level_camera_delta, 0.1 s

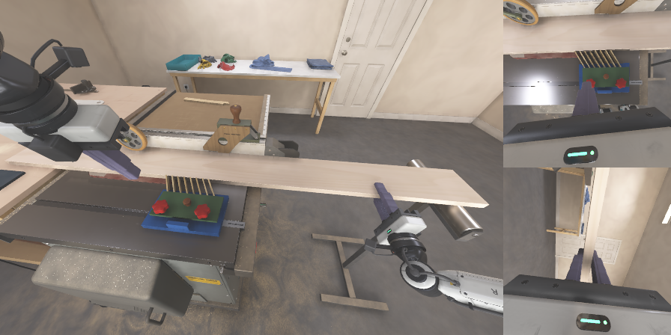R 422 445 356, 15 0 99, 0 -100 0, 19. L -260 260 255, 0 95 31, 100 0 0, 0. Base. Head 0 44. Camera 1374, 0 69 72, 100 0 0

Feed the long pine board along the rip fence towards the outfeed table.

R446500507500497501481 L499500500500500500501 B500500500 E500500
